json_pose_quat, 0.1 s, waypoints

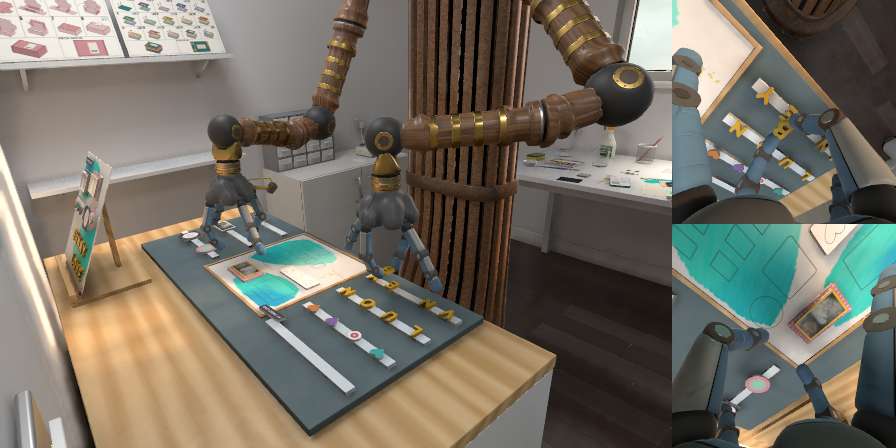R 656 -117 78, 6 1 -100, 100 0 6, 65, tips 0 -43 179, 144 0 160, 0 42 179, -143 0 160. L 476 270 77, 0 0 -100, -100 0 0, 26, tips 0 23 179, 134 0 166, 0 -23 179, -134 0 167. Base. Camera 1046 874 505, -55 -75 -36, -79 60 -6
{"right": {"position": [0.656, -0.117, 0.078], "rotation": [0.018, 0.706, 0.707, 0.023], "gripper": 0.065, "thumb": [0.000, -0.043, 0.179], "index": [0.144, 0.000, 0.160], "middle": [0.000, 0.042, 0.179], "ring": [-0.143, 0.000, 0.160]}, "left": {"position": [0.476, 0.270, 0.077], "rotation": [0.001, 0.708, -0.706, -0.002], "gripper": 0.026, "thumb": [0.000, 0.023, 0.179], "index": [0.134, 0.000, 0.166], "middle": [0.000, -0.023, 0.179], "ring": [-0.134, 0.000, 0.167]}, "base": [0.000, 0.000, 0.000]}

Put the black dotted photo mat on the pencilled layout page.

{"right": {"position": [0.599, -0.200, 0.078], "rotation": [0.003, 0.706, 0.708, 0.000], "index": [0.147, 0.000, 0.157], "middle": [0.000, 0.043, 0.179], "ring": [-0.146, 0.000, 0.157]}, "left": {"position": [0.486, 0.221, 0.077], "rotation": [-0.003, 0.708, -0.706, 0.000], "gripper": 0.012, "thumb": [0.000, 0.020, 0.177], "middle": [0.000, -0.019, 0.177], "ring": [-0.135, 0.000, 0.166]}}
